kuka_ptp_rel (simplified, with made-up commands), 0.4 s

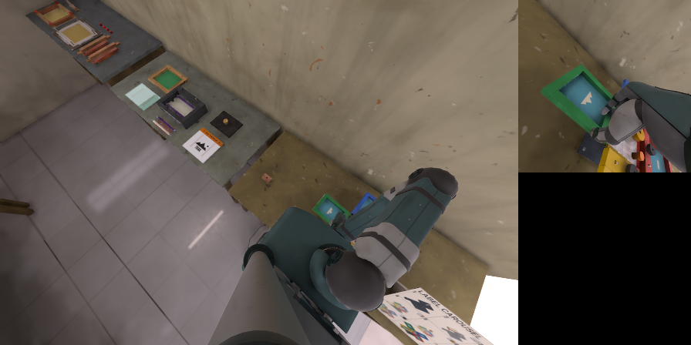R joints 8 85 135 -78 -7, 311 -26 958, -1 -7 -100, 100 -5 0, 19, tips 15 23 124, 15 71 125, 6 43 75. Torso joints 988. Base. Camera -18 211 1913, 27 24 -93, 66 -75 0

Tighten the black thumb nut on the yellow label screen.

PTP_REL {A1 -1.02, A2 0.99, A3 -1.09, A4 0.41, A5 0.29}
GRIP(19.8)
